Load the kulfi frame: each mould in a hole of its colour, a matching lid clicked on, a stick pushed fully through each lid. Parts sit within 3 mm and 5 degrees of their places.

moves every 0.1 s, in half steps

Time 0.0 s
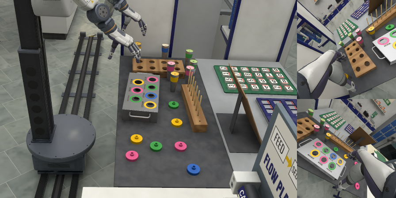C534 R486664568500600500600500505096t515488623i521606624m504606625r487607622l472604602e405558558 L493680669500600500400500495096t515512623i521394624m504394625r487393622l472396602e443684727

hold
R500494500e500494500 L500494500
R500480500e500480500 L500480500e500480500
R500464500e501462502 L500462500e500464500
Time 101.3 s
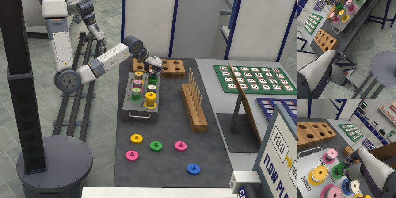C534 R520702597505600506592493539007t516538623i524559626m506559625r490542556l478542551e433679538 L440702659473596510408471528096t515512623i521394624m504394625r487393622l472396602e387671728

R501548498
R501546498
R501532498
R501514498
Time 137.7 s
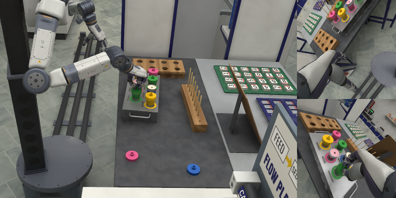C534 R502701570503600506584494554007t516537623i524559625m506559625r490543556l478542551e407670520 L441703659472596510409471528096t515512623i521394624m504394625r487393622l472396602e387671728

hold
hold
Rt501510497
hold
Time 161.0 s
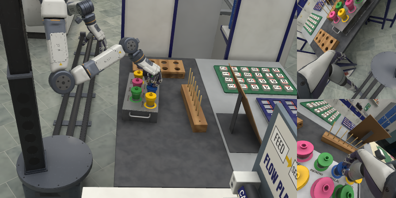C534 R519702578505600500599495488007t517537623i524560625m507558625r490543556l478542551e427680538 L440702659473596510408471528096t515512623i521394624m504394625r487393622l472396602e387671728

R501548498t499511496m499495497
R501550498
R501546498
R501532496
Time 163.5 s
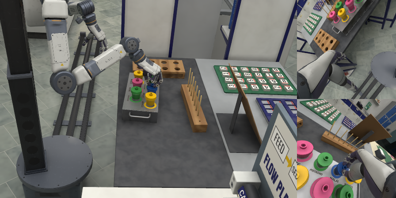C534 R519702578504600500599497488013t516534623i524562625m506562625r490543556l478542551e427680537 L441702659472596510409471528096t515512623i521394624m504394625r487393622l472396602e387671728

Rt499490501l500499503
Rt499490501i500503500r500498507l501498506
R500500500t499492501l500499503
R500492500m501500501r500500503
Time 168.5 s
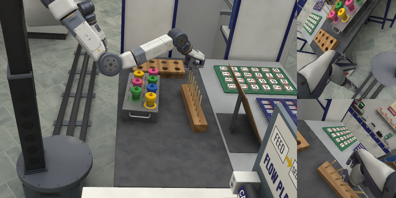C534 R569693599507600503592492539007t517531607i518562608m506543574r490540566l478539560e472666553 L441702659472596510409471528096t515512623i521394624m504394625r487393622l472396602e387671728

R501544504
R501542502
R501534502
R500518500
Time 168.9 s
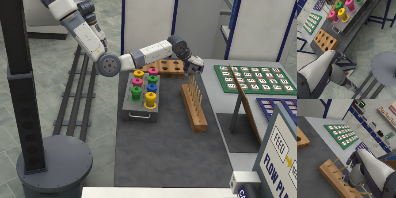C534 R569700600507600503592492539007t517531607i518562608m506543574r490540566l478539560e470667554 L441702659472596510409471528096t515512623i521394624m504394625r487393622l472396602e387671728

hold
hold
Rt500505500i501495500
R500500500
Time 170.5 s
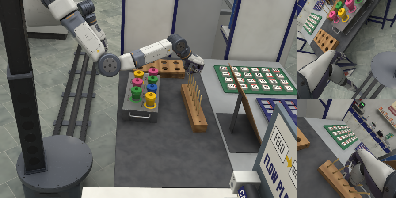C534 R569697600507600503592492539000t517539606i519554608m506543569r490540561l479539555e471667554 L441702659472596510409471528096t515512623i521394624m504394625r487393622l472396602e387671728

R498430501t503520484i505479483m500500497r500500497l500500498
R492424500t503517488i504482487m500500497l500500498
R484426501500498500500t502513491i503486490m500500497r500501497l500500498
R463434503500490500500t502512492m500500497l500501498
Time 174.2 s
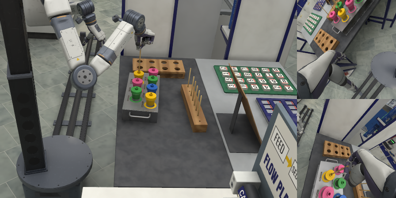C534 R505673608504600506545493589000t518538606i519553608m507545563r489543556l478542551e450670530 L440702659472596510409471528096t515512623i521394624m504394625r487393622l472396602e387671728

R500510500t504522485i505479483
R500510500t504524482i506477480
R500512500t504527479i506475477
R500516500t505528478i507474476
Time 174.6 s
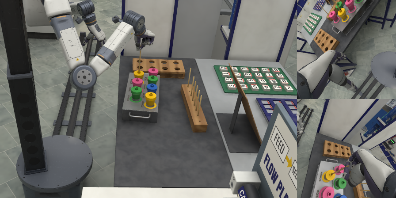C534 R505674608504600506545493589000t518538606i519553608m507545563r489543556l478542551e449670530 L440702659472596510409471528096t515512623i521394624m504394625r487393622l472396602e387671728

R500522500
R500540500i507474475
R502558499
R499572498
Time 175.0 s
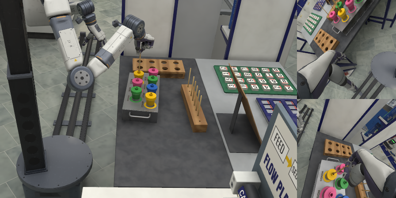C534 R505680608504600506545493589000t518538606i519553608m507545563r489543556l478542551e446671529 L440702659472596510409471528096t515512623i521394624m504394625r487393622l472396602e387671728

R499574498
R499568498e463516503
R500558500
R500544500
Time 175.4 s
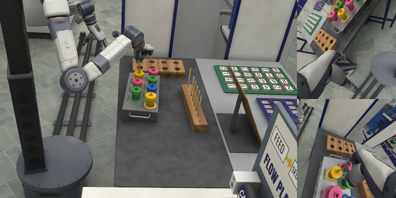C534 R505692608504600507545493589000t518538606i519553608m507545563r489543556l478542551e440674529 L440703659472596510409471528096t515512623i521394624m504394625r487393622l472396602e387671728

R500530500
R499518498
hold
hold
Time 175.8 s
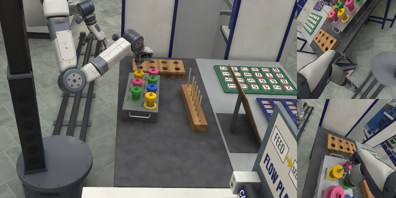C534 R505694608504600507545492589000t518538606i519554608m507545563r489543556l478542551e438674529 L440702659472596510409471528096t515512623i521394624m504394625r487393622l472396602e387671728

R502510499
hold
hold
hold
Rt502515491i503484489
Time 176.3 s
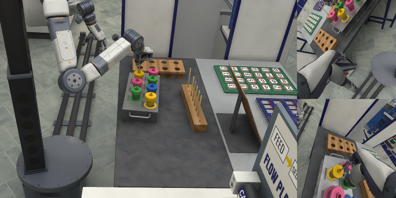C534 R505694608504600507545492589000t518538606i519554608m507545563r489543556l478542551e438674529 L440702659472596510409471528096t515512623i521394624m504394625r487393622l472396602e387671728

Rt500500499i500499500
Rt500498500i500502500
Rt500496500i499505500
Rt500492501i499510500m500499503r500499502l500499501
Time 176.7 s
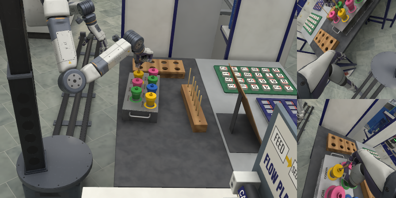C534 R505696608503600506545493589000t518536606i519556608m507545563r489543556l478542551e438674529 L441703659472596510409471528096t515512623i521394624m504394625r487393622l472396602e387671728

Rt500494501i499508500m500499507r500498505l500500503
Rt500497501m500498507r500499504l500499503
Rm500499507r500498507l501498506
R500492500m500500505
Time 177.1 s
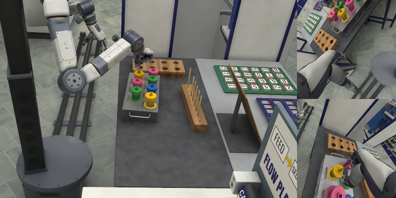C534 R505696608503600506545493589006t518531607i518563608m507543571r490541562l478540556e438674529 L441702659472596510409471528096t515512623i521394624m504394625r487393622l472396602e387671728

R500476500l501500503
R504452499r500500502l501500502
R510428497m500500501r500500502
R531426491500502500500
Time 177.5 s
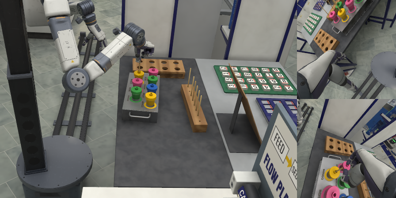C534 R506685607504600506545493589007t518531607i518563608m507543574r490540566l479539559e442673529 L441702659472596510409471528096t515512623i521394624m504394625r487393622l472396602e387671728

R560444484500506500500l500500501
R589476475501508502500
R606500472500510500500e550486520
R612514470500510500500e547488525
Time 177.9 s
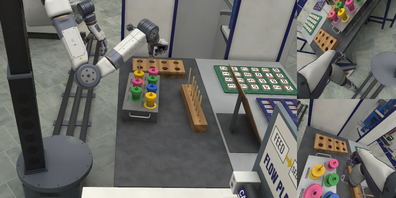C534 R524681602504600506550493586007t518531607i518563608m507543574r490540566l478539559e453669531 L441702659472596510409471528096t515512623i521394624m504394625r487393622l472396602e387671728

R612518470502510499500e548486527
R614518469502508499500e552482526
R612518470499508498500e553480530
R612518470499510498500
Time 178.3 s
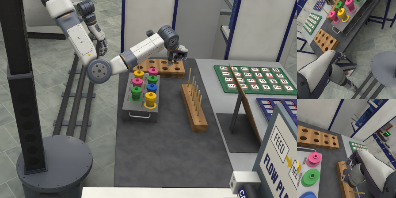C534 R547684596504600507555493583007t518531607i518563608m507543574r490540566l478539559e464665537 L441702659472596510409471528096t515512623i521394624m504394625r487393622l472396602e387671728

R612518470499510498500
R606518470499508498500
R592516474499508498500
R566518482
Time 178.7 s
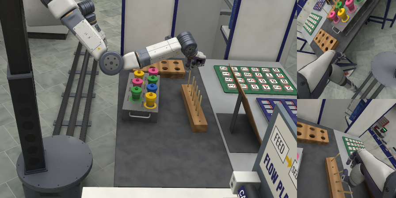C534 R566688590504600507560492580007t518531607i518563608m507543574r490540566l478539559e475659543 L441702659472596510409471528096t515512623i521394624m504394625r487393622l472396602e387671728

R537522491499504498500
R513520496
hold
hold
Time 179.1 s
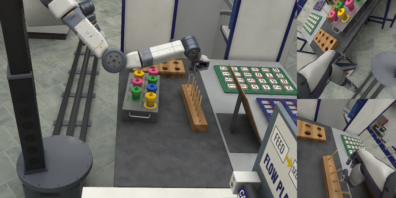C534 R569690589505600507561492579007t518531607i518563608m507543574r490540566l479539559e477658546 L441702659472596510409471528096t515512623i521394624m504394625r487393622l472396602e387671728

hold
hold
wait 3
R504508505
R505516509500498500500
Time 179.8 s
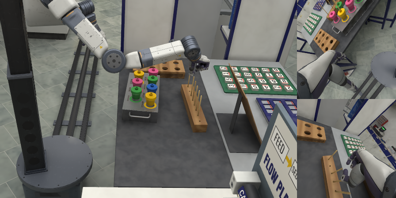C534 R570691590505600506561492579007t518531607i518563608m507543574r490540566l478539559e477658546 L441702659472596510409471528096t515512623i521394624m504394625r487393622l472396602e387671728

R504522507
R502520501
R500512500
hold
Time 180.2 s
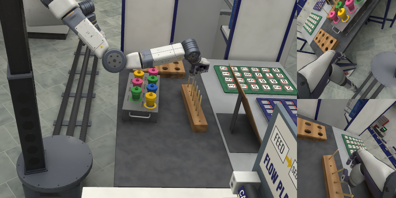C534 R570695591505600506560492580007t518531607i518563608m507543574r490540566l479539559e478658547 L441702659472596510409471528096t515512623i521394624m504394625r487393622l472396602e387671728

hold
hold
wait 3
R500514500
R500526500
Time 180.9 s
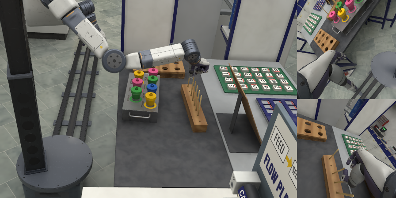C534 R570696591505600506560492580007t518531607i518563608m507543574r490540566l478539559e477658547 L441702659472596510409471528096t515512623i521394624m504394625r487393622l472396602e387671728

R500534500
R502530499
R500520500
hold
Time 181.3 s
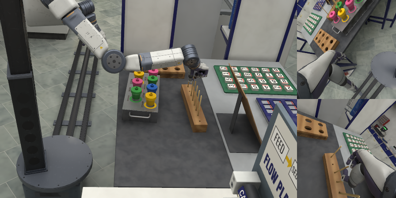C534 R570701591504600506560492580007t518531607i518563608m507543574r490540566l479539559e477659549 L441702659472596510409471528096t515512623i521394624m504394625r487393622l472396602e387671728

hold
Rt500505500i501495500
hold
Ri500495500
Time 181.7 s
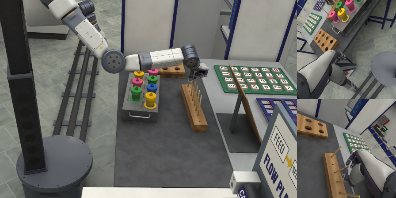C534 R570701591505600506560492580001t518535607i519559608m507543574r490540566l479539559e477659549 L441702659472596510409471528096t515512623i521394624m504394625r487393622l472396602e387671728

Ri500495500
Ri500495500
Rt500501500i501495500
Rt500502500i501495500
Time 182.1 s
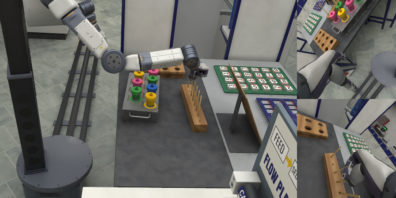C534 R570701591505600506560492580000t518536607i519554608m507543574r490540566l478539559e477659549 L441702659472596510409471528096t515512623i521394624m504394625r487393622l472396602e387671728

Rt501510494i502490494m500500499r500500498l500500499
Rt503521485i504481485m500500497r500500497l500500497
Rt504528476i506476476l501500497
R500498500m500500497r500500497
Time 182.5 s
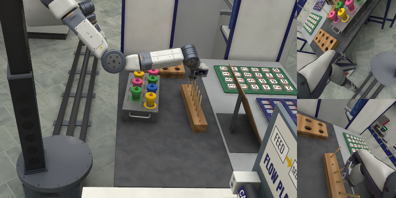C534 R570701591505600507560492580000t518538606i519553608m507543571r490540564l479539557e477659549 L441702659472596510409471528096t515512623i521394624m504394625r487393622l472396602e387671728

R500484500t505528478i507474477m500500497r500500497l501501498
R500466500t504524482i506477481m500500497l501501498
R500442500t503520485i505479484m500500497r500500497l500500498
R498428499t502516489i504483488m500500497l500500498
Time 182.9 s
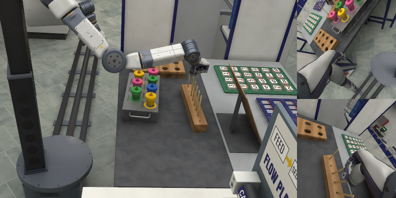C534 R570693591505600507560492580000t518538607i519553609m507543568r490540560l479540554e477658547 L441702659472596510409471528096t515512623i521394624m504394625r487393622l472396602e387671728

R494420500t502514490i503485489m500500497r500501497l500500498
R487422498m500500497r500501497l500501498
R471428501
R453438498500496500500t502515491m500501498r500501498l500501498
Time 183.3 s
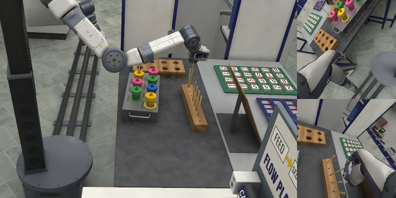C534 R566678591505600506560492580000t518538606i519553608m507544564r490541558l478541552e478656544 L441703659472596510409471528096t515512623i521394624m504394625r487393622l472396602e387671728

R426446497500494500500
R403454496501492502500t502518489i503483487r500501499l500501499
R388460497501490502500t503521486i504480484m500501499r500501499
R384462496501490502500t504523483i505478481
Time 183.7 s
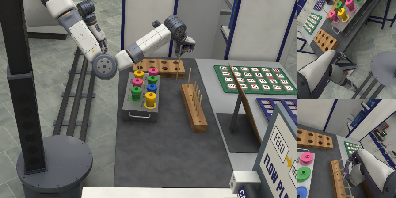C534 R547669590505600506555492583000t518538606i519553608m507545563r490542556l478542551e470659534 L441702659472596510409471528096t515512623i521394624m504394625r487393622l472396602e387671728

R382462496501490502500t504526480i506476478r500501499
R384464498501490502500t505528478i507474476e447512458
R384464498501490502500t505529476i507473474e448510461
R384464496501492502500e449508463
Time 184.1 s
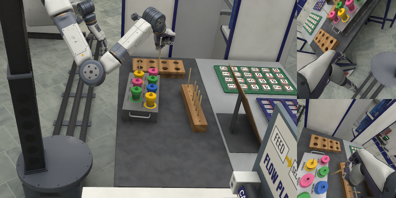C534 R524662589505600507550492586000t518538607i519554608m507545563r490543556l478542551e459661525 L441702659472596510409471528096t515512623i521394624m504394625r487393622l472396602e387671728

R384464496501492502500e452502465
R390470496501490502500e453504468
R420504497
R454540499501496502500
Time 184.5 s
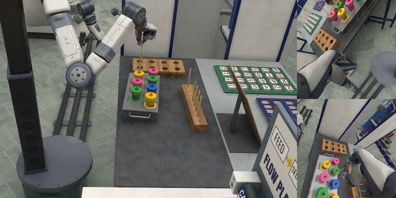C534 R505659589504600507546492589000t518539606i519554609m507545563r490543556l478542551e449662519 L440702659472596510409471528096t515512623i521394624m504394625r487393622l472396602e387671728

R481552500
R496540499t505525480i507474477m500500499
R502520499t504522484i506477481m500501498r499501498l500501498
Rt503518488i504481485
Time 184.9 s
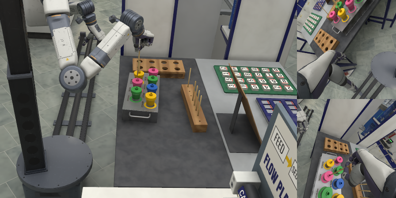C534 R504666589504600507545492589000t518538607i519554609m507546561r490543555l478543550e442665519 L441702659472596510409471528096t515512623i521394624m504394625r487393622l472396602e387671728

Rt503514491i504484489
Rt502514491r500501500l500499500
Rm500499501r500500501l501499501
hold
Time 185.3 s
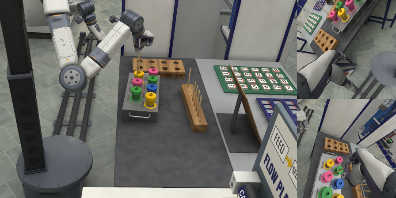C534 R504666589504600507545492589000t518538607i519553609m507545561r490543555l478542550e442665519 L441702659472596510409471528096t515512623i521394624m504394625r487393622l472396602e387671728

hold
R501512502499500498500t503516490i504484488m500500501
R501522502497500497500i504483487l500500501
R499528502497500497500t503517489
R499526502
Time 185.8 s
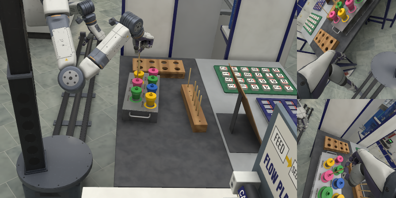C534 R504669589505600506545492589000t518538607i519553609m507545562r490543555l478542550e440666519 L441702659472596510409471528096t515512623i521394624m504394625r487393622l472396602e387671728

R499520502
R500514500
R500508500
R500506500
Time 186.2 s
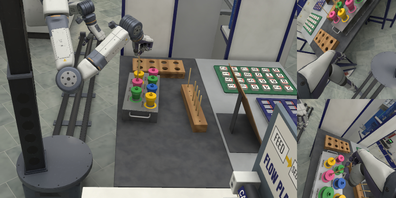C534 R504672589506600506545492589000t518538606i519553608m507545562r490543555l478542551e438667519 L441702659472596510409471528096t515512623i521394624m504394625r487393622l472396602e387671728

R500508500t503520487i505480484
R502510499t503523484i505478481
R502512499t504525481i506476478
R500512500t505527478i507474475
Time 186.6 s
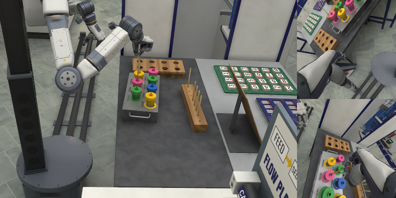C534 R504673589506600506545492589000t518538606i519553608m507545562r490543555l478542551e438667519 L440702659472596510409471528096t515512623i521394624m504394625r487393622l472396602e387671728

R499512498t505529476i507473473
R499514498t505529477
R500530500e480512508
R500548500e470516511
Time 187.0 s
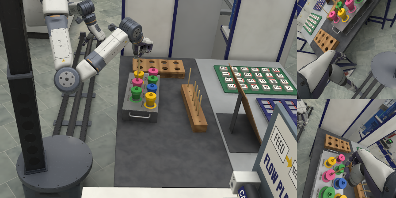C534 R504676589506600506545492589000t518539606i519554608m507545562r490543555l478542551e436668519 L440702659472596510409471528096t515512623i521394624m504394625r487393622l472396602e387671728

R500566500e463518509
R499576498500500500500e461516508
R499576498
R500568500
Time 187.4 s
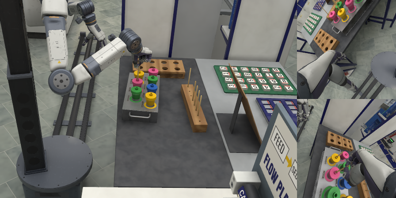C534 R504688589506600506545492589000t518539606i519554608m507545562r490543555l478542551e429671521 L440702659472596510409471528096t515512623i521394624m504394625r487393622l472396602e387671728

R502552499
R500536500
R500520500
hold
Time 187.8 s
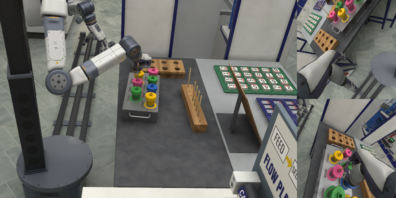C534 R504694589506600506545492589000t518539606i519554608m507545562r490543555l478542551e427672522 L440702659472596510409471528096t515512623i521394624m504394625r487393622l472396602e387671728

hold
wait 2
Rt503515490i504483488
Rt500501500i500499500
Rt500498500i500502500
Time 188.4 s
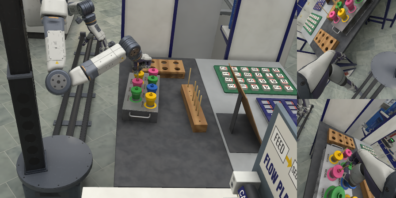C534 R504695589506600506545492589000t518538606i519554608m507545562r490543555l478542551e427672522 L440702659472596510409471528096t515512623i521394624m504394625r487393622l472396602e387671728

Rt500496500i500505500
Rt500492500i499509499m500499503r500499502l500499501
Rt500491500i499508499m500499506r500498506l501497503
Rt500496501i499505500r500498504l501498506
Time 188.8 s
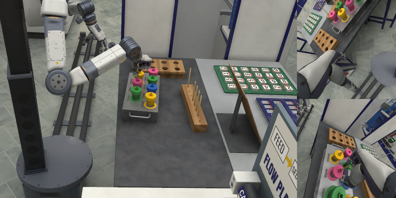C534 R504696589506600506545492589008t518530606i518563607m507544566r490542559l478540553e426672522 L441702659472596510409471528096t515512623i521394624m504394625r487393622l472396602e387671728

Rt500499500i500501500m499500506r500498506l501499504
R500490500m499500506r500499505l501500502
R500476500t500501500i500499500m500499505r500499505l501500502
R504450501m500500502r500500502
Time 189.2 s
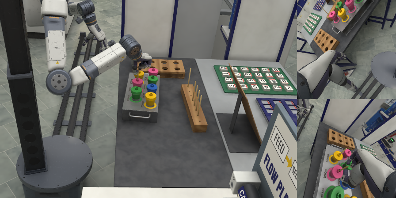C534 R504692589506600506545492589007t518531606i518563608m506544573r490540565l479540557e427672522 L441702659472596510409471528096t515512623i521394624m504394625r487393622l472396602e387671728

R509428503m500500502r500500502
R530424510500504500500l500500502e561492509
R558446518500514500500
R584478529501522502500
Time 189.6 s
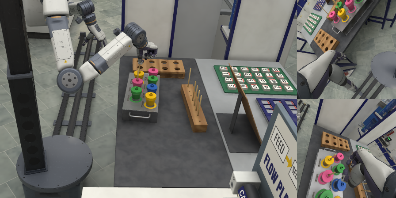C534 R512680592506600506550492586007t518531607i518563608m506544574r490540566l478539559e438670523 L440702659472596510409471528096t515512623i521394624m504394625r487393622l472396602e387671728

R600502534501526502500
R610514538501526502500
R614518538502526499500e568506571
R616518538502528499500e567504576
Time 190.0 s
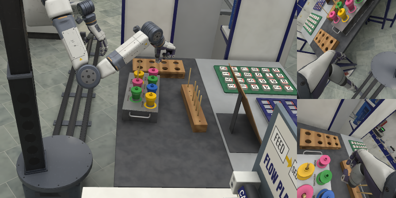C534 R533682599506600505565492576007t518531607i518563608m506544574r490540566l478540559e453671535 L441702659472596510409471528096t515512623i521394624m504394625r487393622l472396602e387671728

R614520538502528499500e565498576
R614520538500526500500e565490574
R614520538499526498500
R607518534499526498500
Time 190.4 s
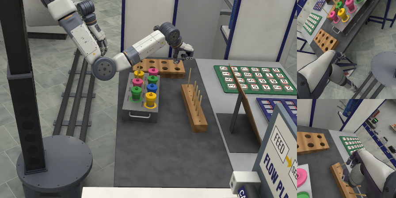C534 R556686606506600505578493563007t518531607i518563608m506544574r490540566l478540559e467669550 L441702659472596510409471528096t515512623i521394624m504394625r487393622l472396602e387671728

R591516531499524498500
R568516523499518498500
R538522514
R514522504
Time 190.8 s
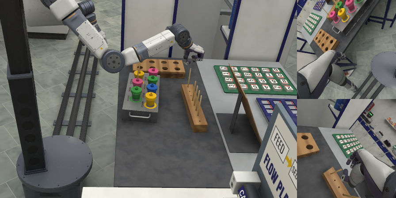C534 R568689610506600504584493555007t518531607i518563608m506544574r490540566l478540559e474665560 L441702659472596510409471528096t515512623i521394624m504394625r487393622l472396602e387671728

R502514499
hold
hold
hold
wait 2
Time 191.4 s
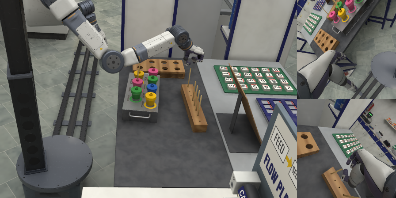C534 R568691610507600504583492555007t518531607i518563608m506544574r490540566l478540559e474665560 L441702659472596510409471528096t515512623i521394624m504394625r487393622l472396602e387671728

hold
R500510500
R500524500
R499538502502502501500
R499544502
